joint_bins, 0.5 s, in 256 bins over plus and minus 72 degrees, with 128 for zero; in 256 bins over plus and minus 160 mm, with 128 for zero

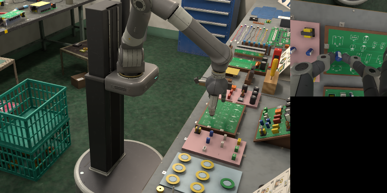R joints 55 27 53 112 -42 63 -102, 537 -90 98, 0 3 -100, -8 100 3, 12, tips 0 -19 176, 30 110 169, 0 16 178, -30 107 170. Torso joints 655. Base. Camera 777 -1396 881, -36 79 -49, 90 43 3

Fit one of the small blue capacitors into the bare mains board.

124 127 138 142 125 120 110 0 128 128 128 128 128 128 128 128 128 128 128 128 128 128 128 128
